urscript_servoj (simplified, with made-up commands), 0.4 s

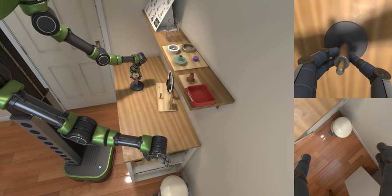R joints 6 39 50 8 -111 12, 691 -275 1034, 30 -4 -95, 90 -31 29, 126, tips 0 -75 146, 12 74 147, -12 74 147. L joints 32 32 44 -12 -108 -21, 504 506 927, 9 1 -100, -98 -19 -9, 18, tips 0 19 145, 12 -15 146, -12 -16 147. Torso joints 834. Base. Camera 639 -553 1917, -2 64 -77, 100 4 1
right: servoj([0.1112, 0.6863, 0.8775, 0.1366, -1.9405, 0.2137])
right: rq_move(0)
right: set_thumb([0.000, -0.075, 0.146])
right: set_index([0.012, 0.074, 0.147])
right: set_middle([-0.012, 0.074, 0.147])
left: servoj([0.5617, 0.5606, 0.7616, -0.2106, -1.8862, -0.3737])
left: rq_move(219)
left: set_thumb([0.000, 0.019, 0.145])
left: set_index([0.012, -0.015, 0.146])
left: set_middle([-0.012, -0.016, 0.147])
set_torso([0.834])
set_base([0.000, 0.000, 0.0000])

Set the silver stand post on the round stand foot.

left: servoj([0.4985, 0.3908, 1.0360, -0.5954, -1.5480, -1.3133])
left: rq_move(249)
left: set_thumb([0.000, 0.006, 0.141])
left: set_index([0.012, -0.005, 0.142])
left: set_middle([-0.012, -0.004, 0.142])
set_base([0.000, 0.000, -0.0004])
